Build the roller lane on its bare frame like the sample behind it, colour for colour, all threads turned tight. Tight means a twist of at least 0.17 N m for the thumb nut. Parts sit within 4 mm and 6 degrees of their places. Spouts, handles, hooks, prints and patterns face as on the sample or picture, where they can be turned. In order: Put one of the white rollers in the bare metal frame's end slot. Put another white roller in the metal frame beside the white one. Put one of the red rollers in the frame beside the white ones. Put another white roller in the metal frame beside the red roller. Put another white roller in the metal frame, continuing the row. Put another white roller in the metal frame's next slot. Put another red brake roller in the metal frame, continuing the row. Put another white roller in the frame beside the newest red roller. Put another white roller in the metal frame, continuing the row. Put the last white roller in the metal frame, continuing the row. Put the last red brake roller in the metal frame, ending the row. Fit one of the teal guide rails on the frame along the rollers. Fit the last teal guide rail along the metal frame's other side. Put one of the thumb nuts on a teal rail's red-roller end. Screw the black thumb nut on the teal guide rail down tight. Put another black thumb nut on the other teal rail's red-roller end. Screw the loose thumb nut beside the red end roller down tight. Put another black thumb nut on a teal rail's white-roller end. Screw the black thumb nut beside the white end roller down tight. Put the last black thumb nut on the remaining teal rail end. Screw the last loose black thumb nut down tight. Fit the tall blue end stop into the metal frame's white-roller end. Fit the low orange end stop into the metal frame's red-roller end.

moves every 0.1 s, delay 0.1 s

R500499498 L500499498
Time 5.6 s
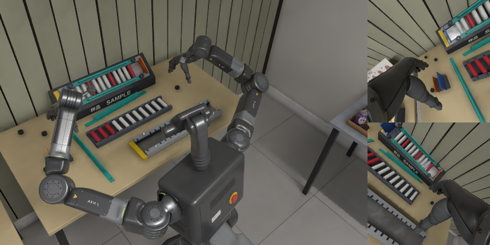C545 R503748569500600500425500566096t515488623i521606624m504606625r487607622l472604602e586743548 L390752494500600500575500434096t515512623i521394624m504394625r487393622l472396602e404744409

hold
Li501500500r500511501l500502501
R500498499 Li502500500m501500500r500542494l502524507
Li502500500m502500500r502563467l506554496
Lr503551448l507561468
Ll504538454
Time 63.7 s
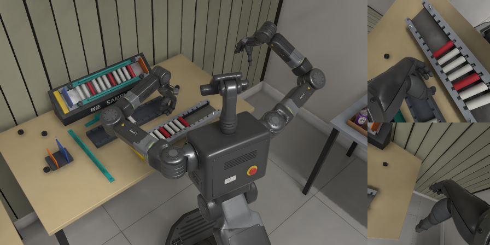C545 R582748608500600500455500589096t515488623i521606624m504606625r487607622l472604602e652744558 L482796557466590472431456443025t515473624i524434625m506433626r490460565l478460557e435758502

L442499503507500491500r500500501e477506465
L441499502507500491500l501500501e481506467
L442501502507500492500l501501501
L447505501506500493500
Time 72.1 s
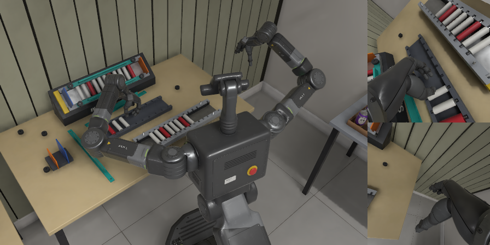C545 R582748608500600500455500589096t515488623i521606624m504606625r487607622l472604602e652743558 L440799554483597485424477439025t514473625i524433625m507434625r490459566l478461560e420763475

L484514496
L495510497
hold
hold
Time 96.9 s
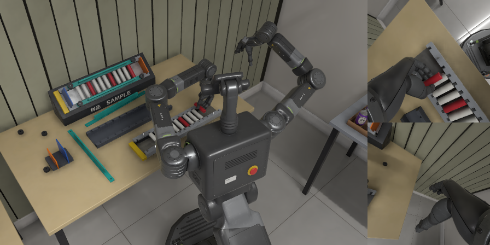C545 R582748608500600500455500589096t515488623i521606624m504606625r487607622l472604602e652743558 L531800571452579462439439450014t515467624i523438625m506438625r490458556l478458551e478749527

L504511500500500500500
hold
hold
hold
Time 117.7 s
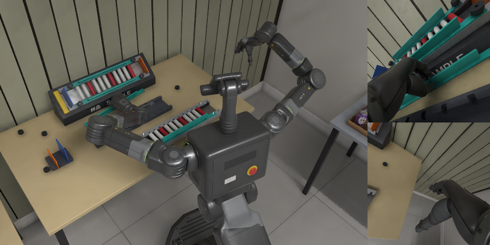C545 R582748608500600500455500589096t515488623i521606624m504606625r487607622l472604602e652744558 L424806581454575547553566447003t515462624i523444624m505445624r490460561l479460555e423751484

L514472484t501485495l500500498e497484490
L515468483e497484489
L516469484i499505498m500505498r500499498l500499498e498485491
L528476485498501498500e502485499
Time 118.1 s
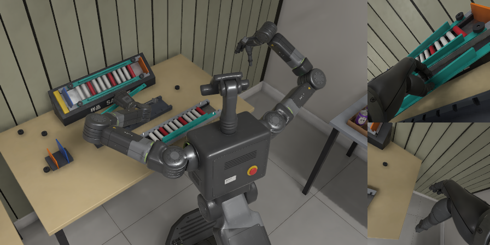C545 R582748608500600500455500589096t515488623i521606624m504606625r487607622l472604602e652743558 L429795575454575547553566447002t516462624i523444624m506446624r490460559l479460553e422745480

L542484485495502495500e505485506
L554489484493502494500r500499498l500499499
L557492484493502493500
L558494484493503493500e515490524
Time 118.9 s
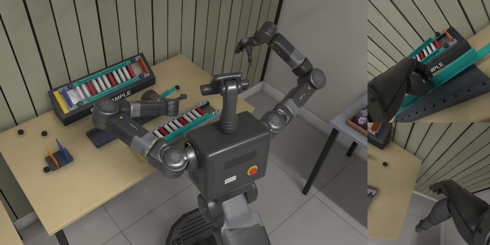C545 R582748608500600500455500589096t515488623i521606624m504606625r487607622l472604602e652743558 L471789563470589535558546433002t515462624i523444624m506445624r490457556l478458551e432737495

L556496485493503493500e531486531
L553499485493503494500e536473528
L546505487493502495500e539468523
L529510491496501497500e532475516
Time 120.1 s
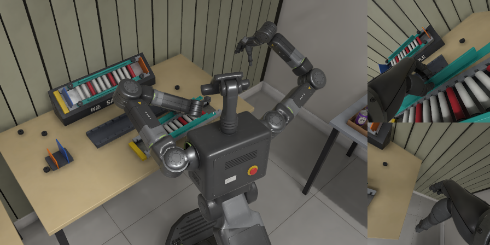C545 R582748608500600500455500589096t515488623i521606624m504606625r487607622l472604602e652743558 L497793557480594526559533427002t515462624i523444624m506445625r490457556l478458551e450726509

L498499499496503498500
L498499499495504498500
L498499498496504498500
L498499498497503499500
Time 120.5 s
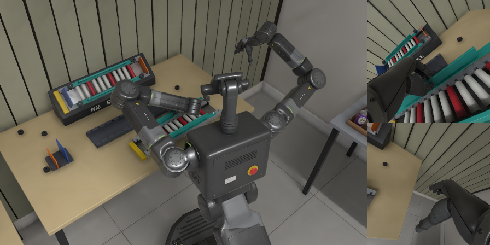C545 R582748608500600500455500589096t515488623i521606624m504606625r487607622l472604602e652743558 L496794556483596521557527422002t515462624i523444624m506445625r490457556l478458551e447726506

hold
hold
hold
L500501500500500501500
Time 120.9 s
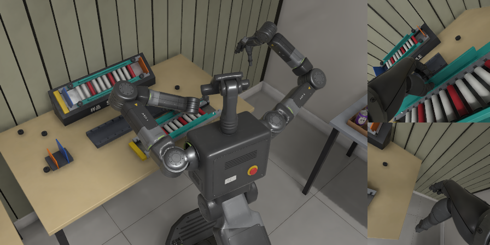C545 R582748608500600500455500589096t515488623i521606624m504606625r487607622l472604602e652743558 L496794556483597520556526421002t515462624i523444624m506445625r490457556l478458551e447726506

L501503501499500501500
L501505501499500501500
L500505500
L500506499
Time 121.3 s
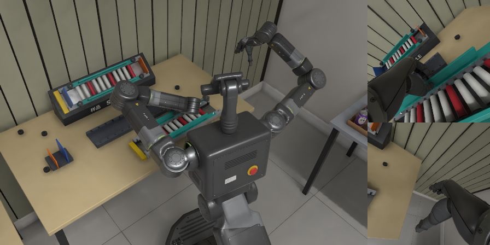C545 R582748608500600500455500589096t515488623i521606624m504606625r487607622l472604602e652743558 L496795557482596519555526421002t515462624i523444624m506445625r490457556l478458551e448727507

L500509498
L500511499
L500509500
hold
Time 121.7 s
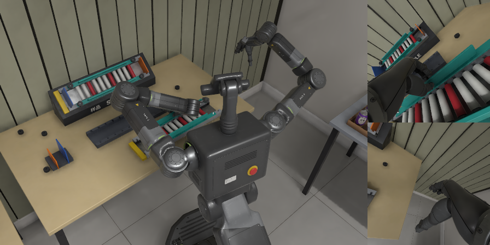C545 R582748608500600500455500589096t515488623i521606624m504606625r487607622l472604602e652743558 L496797557482596520555526421002t515461624i523444624m506445625r490457556l478458551e448728507

L500508499
hold
hold
Lt503486495m500508497
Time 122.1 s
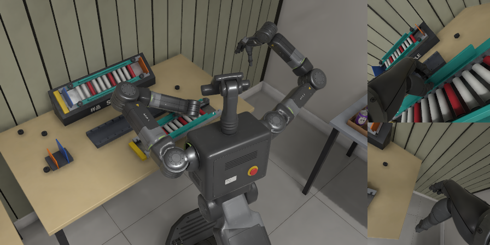C545 R582748608500600500455500589096t515488623i521606624m504606625r487607622l472604602e652743558 L496798557482596520555527421001t514460623i523443624m506445625r490457556l478458551e448729508

L499505500
L499502500e503497501
L500500500
L500498499
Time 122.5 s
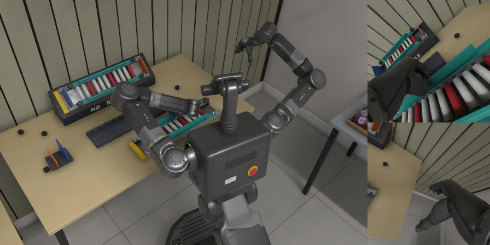C545 R582748608500600500455500589096t515488623i521606624m504606625r487607622l472604602e652744558 L496797557482596519555526421001t515461623i523444624m507445625r490457556l478458551e448728508

L500497498
hold
hold
hold
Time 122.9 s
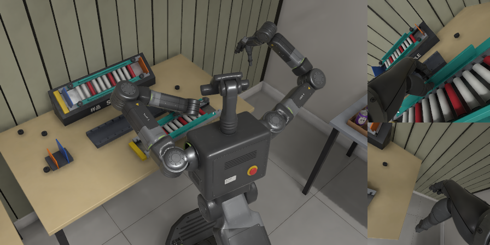C545 R582748608500600500455500589096t515488623i521606624m504606625r487607622l472604602e652743558 L496797556482597519555526421002t515461624i523444624m507445625r490457556l478458551e448727507

L500498498500501500500t501484494
L500498497
hold
hold
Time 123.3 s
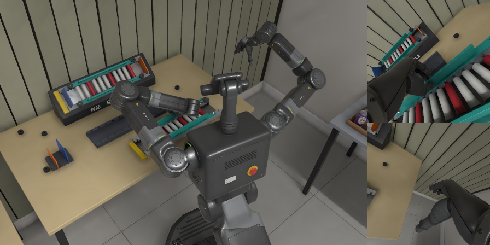C545 R582748608500600500455500589096t515488623i521606624m504606625r487607622l472604602e652743558 L496797556482597519555526420001t515461624i523444624m507445625r490457556l478458551e448727507

hold
hold
L500500499500501500500
hold
L500501499499501501500
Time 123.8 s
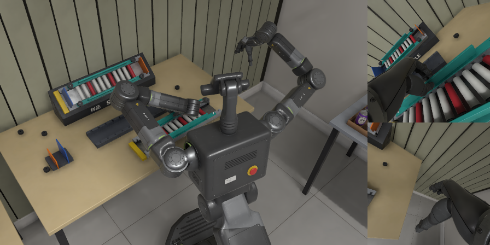C545 R582748608500600500455500589096t515488623i521606624m504606625r487607622l472604602e652743558 L496797556482597519554526420001t515461624i523444624m507445625r490457556l478458551e448727507

L499502499498500501500
L500503499498500501500
L500504499498500501500
L500504500498500501500
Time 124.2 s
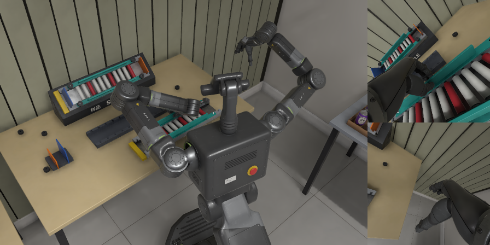C545 R582748608500600500455500589096t515488623i521606624m504606625r487607622l472604602e652743558 L496798556482597517554525419001t515461624i523444624m507445625r490457556l478458551e448728507

hold
hold
hold
Lt500488496i500504499m499505497
Lt500496499i500501500m500502499
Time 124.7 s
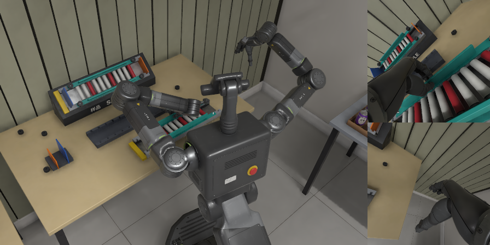C545 R582748608500600500455500589096t515488623i521606624m504606625r487607622l472604602e652743558 L496799556481597515553523419001t515461624i523444624m507445625r490457556l478458551e449728508

Lt500501500i500499500m500499500
Lt500501500m500499500
Lt500501500i500498500m500498500
Lt500502500i500497500m500498500
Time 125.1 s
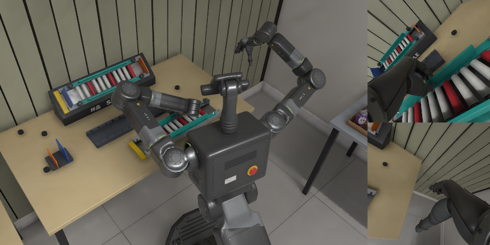C545 R582748608500600500455500589096t515488623i521606624m504606625r487607622l472604602e652743558 L496799556481597515553524419005t515463624i523442624m507444625r490457556l478458551e449728508

Lt500504500i500496500m500496500
Lm500495500r500501501l500501501
Lt500504500m500495500r500501502l501503503
Li500500501r500502506l500501504
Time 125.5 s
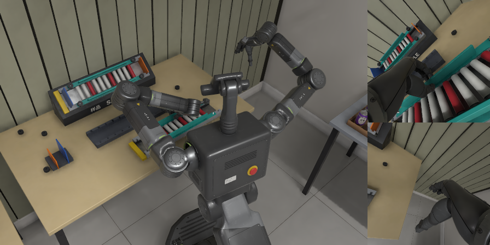C545 R582748608500600500455500589096t515488623i521606624m504606625r487607622l472604602e652743558 L496799556481597515553524419012t515466624i523439624m507440625r490457556l478458551e449728508

Li500500501r500501504l501502504
L500493499i500500501r501502504l501501505
L500485499i500499500r501502503
L499473498r500501503l501500504
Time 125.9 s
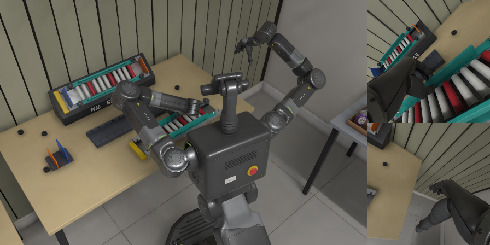C545 R582748608500600500455500589096t515488623i521606624m504606625r487607622l472604602e652743558 L496799556481597515553524419016t515469624i523438625m507437625r490460561l478461556e449728508

L499465498l500500502e500480488
L499467498r500500502
L500476499r500499501
L500488499r500499501
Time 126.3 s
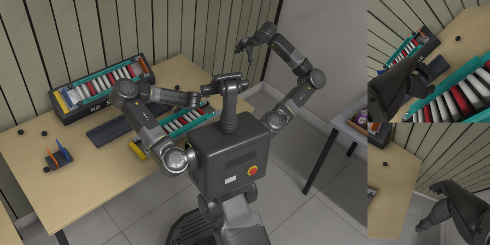C545 R582748608500600500455500589096t515488623i521606624m504606625r487607622l472604602e652743558 L496786556481597515553524419017t515469624i523437625m507437625r490461565l478461559e448721503

Lr500499501
hold
hold
hold
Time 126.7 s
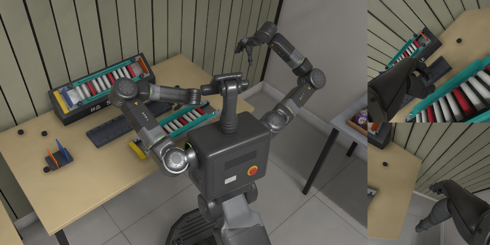C545 R582748608500600500455500589096t515488623i521606624m504606625r487607622l472604602e652743558 L496784556481597515553524419017t515469624i523437625m507437625r490460566l478461559e448720503

B500500495
B499500482
B499500464
B499501448
B498501438
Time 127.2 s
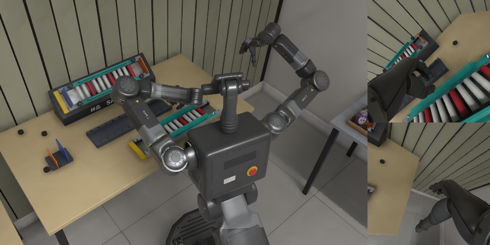C545 R589748606500600500459500591096t515488623i521606624m504606625r487607622l472604602e657743553 L501785559482597516549523416017t515469624i523437625m507437625r490460566l478461559e450720508

B498501437
B498500441
B499500453
B499500469
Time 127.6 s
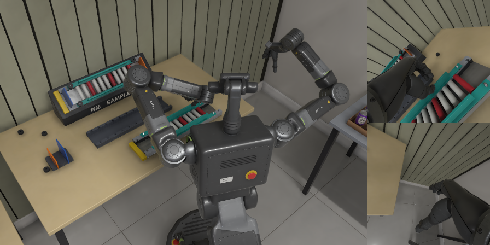C545 R618748595500600500478500598096t515488623i521606624m504606625r487607622l472604602e674743528 L522784566485597520532524408017t515469624i523437625m507437625r490460566l478461559e462720528

B500501487
L498499499
hold
hold
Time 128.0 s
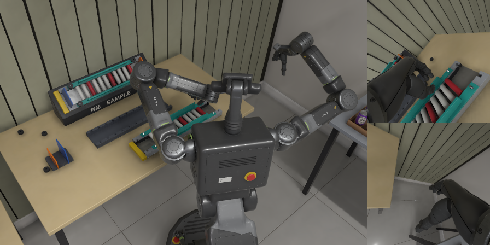C545 R622748593500600500482500598096t515488623i521606624m504606625r487607622l472604602e675743525 L525785567486597520528523407017t515469624i523437625m507437625r490460566l478461559e463720530

hold
hold
hold
hold
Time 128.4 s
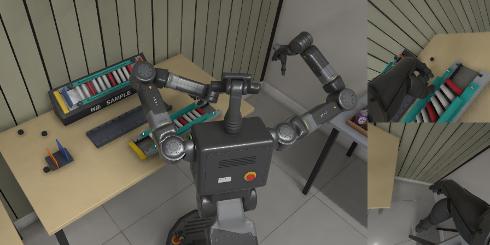C545 R622748593500600500482500598096t515488623i521606624m504606625r487607622l472604602e675743525 L526784567486597520528524407017t515469624i523437625m507437625r490460566l478461559e464720530

L489498497500498500500t500504500i500496500m500497500
L478497495499496499500t500510500i500491500m500491500
L466496493499493499500t500509500
L457495491499491499500
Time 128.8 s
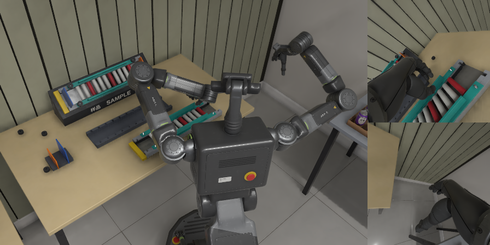C545 R622748593500600500482500598096t515488623i521606624m504606625r487607622l472604602e675743525 L522784567486597519530523408024t515472624i523433625m507434625r490460566l478461559e460720528

L449494489499489499500e462500473
L444494488498489499500e458500466
L442494488498488499500
L442494489499488498500
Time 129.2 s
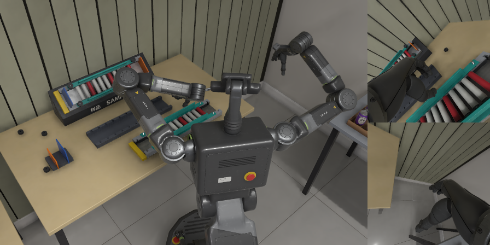C545 R622748593500600500482500598096t515488623i521606624m504606625r487607622l472604602e675743525 L501782562485598515544520413035t515478624i523428625m507428625r490460566l478461559e442722514

L441494488499488498500
L441494489499488499500e463513455
L441493488498488499500e469513454
L441493488498488499500e472517454
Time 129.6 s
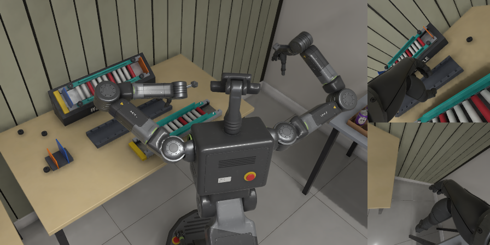C545 R622748593500600500482500598096t515488623i521606624m504606625r487607622l472604602e675744525 L478780558485598511559518421035t515478624i523428625m507428625r490460566l478461559e427727497

L442494488499488498500e476520455
L441494488499487498500e479522456
L441494489499487498500e483521458
L442494488499488499500e487521461
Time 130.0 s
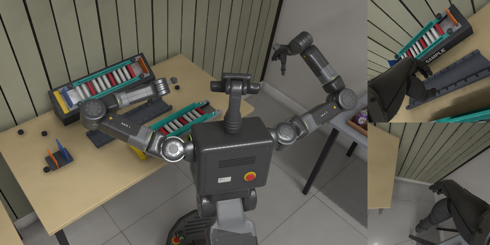C545 R622748593500600500482500598096t515488623i521606624m504606625r487607622l472604602e675743525 L458778554487599507570515430035t515478624i523428625m507428625r490460566l478461559e420733483

L442493489500488499500
L442493488500488499500
L442494488499488498500
L442494488499488498500
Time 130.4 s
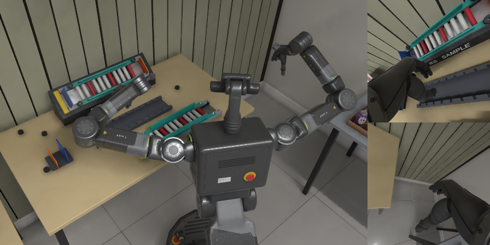C545 R622748593500600500482500598096t515488623i521606624m504606625r487607622l472604602e675744525 L432776549489599504582512444035t515478624i523428625m507428625r490460566l478461559e415744466

L442494489500488498500
L442494489500488499500
L442494488500487499500
L441494488500487498500
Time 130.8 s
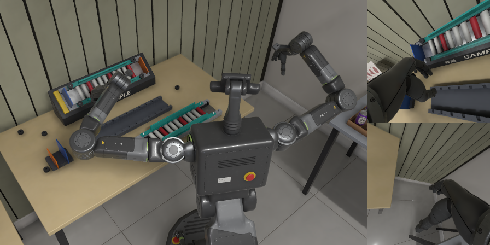C545 R622748593500600500482500598096t515488623i521606624m504606625r487607622l472604602e675744525 L412774545491600502589509456035t515478624i523428625m507428625r490460566l478461559e414749461

L442493488500488498500
L443493489500488499500
L443493489500488499500
L443494489500488499500e501493504
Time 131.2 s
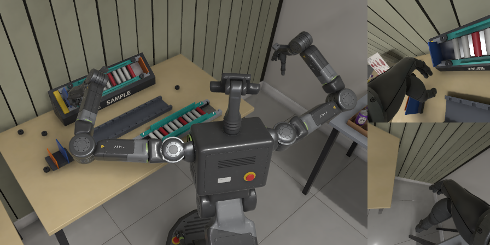C545 R622748593500600500482500598096t515488623i521606624m504606625r487607622l472604602e675744525 L386772540495600500596505474035t515478624i523428625m507428625r490460566l478461559e414750459

L443494489501488498500e502490507
L443493489501488499500e501487512
L443497489501488499500
L445502490501488499500
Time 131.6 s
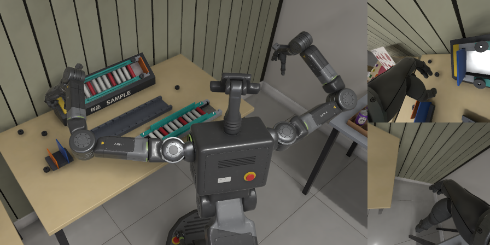C545 R622748593500600500482500598096t515488623i521606624m504606625r487607622l472604602e675743525 L366770536498600500599502488035t515478624i523428625m507428625r490460566l478461559e414747461

L451517491501490499500
L460533492501492500500
L473547495500494500500
L482553497500496501500
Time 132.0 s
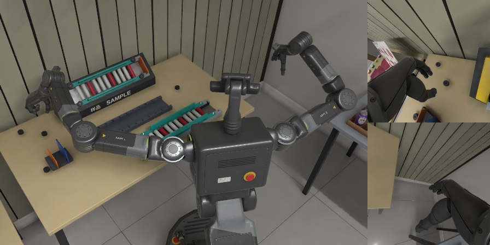C545 R622748593500600500482500598096t515488623i521606624m504606625r487607622l472604602e675743525 L345779532500600500600500503035t515478624i523428625m507428625r490460566l478461559e415746469

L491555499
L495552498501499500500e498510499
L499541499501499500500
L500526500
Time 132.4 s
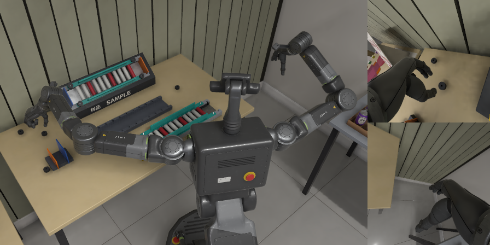C545 R622748593500600500482500598096t515488623i521606624m504606625r487607622l472604602e675743525 L341798532500600500600500506035t515478624i523428625m507428625r490460566l478461559e414749470

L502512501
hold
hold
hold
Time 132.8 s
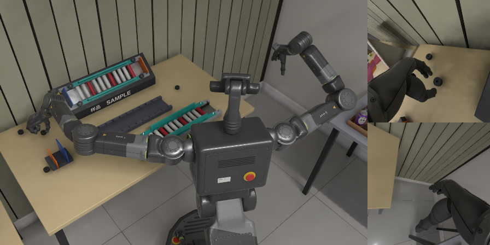C545 R622748593500600500482500598096t515488623i521606624m504606625r487607622l472604602e675743525 L341806532500600500600500506035t515478624i523428625m507428625r490460566l478461559e414751470

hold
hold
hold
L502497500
